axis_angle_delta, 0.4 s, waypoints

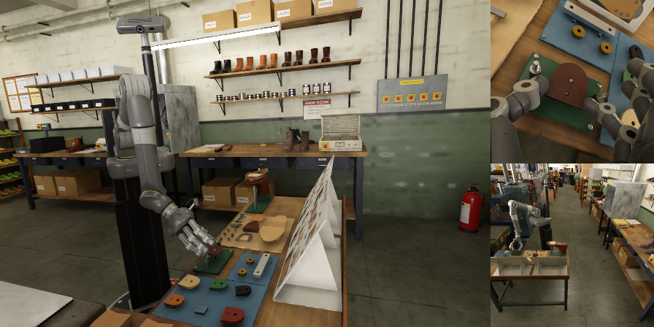R 580 161 875, 57 53 -63, 80 -51 30, 97, tips 0 -43 175, 30 77 179, 0 77 179, -30 26 176. Base. Camera 1471 -145 1367, -86 46 -21, 49 87 -7

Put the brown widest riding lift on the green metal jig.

position: 0.0 0.1 -0.1; rotation: -0.31 -0.88 -0.35 0.1; gripper: 10.6; thumb: 0.0 -0.5 0.2; index: 0.0 0.5 0.0; middle: 0.0 0.5 0.0; ring: 0.0 -1.2 -0.4
base: 0.0 0.0 0.0
